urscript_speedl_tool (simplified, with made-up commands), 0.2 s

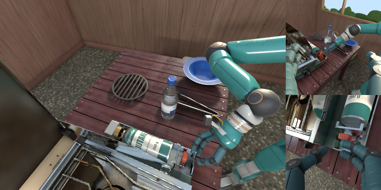R 148 496 156, -59 74 -32, 4 42 90, 23, tips 0 -19 143, 12 21 145, -12 20 145. L 234 313 -98, -24 14 96, 96 -15 26, 126, tips 0 75 145, 12 -74 147, -12 -74 147. Camera 624, -5 76 65, 100 6 0

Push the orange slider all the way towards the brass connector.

right: speedl(in_tool([-0.074, -0.006, 0.072, 0.18, -0.09, 0.05]), a=5)
right: rq_move(205)
right: set_thumb([0.000, -0.004, -0.002])
right: set_index([0.000, 0.001, -0.002])
right: set_middle([0.000, -0.001, -0.002])
left: speedl(in_tool([0.000, 0.000, 0.000, 0.00, 0.00, 0.00]), a=5)
left: rq_move(0)
left: set_thumb([0.000, 0.000, 0.000])
left: set_index([0.000, 0.000, 0.000])
left: set_middle([0.000, 0.000, 0.000])
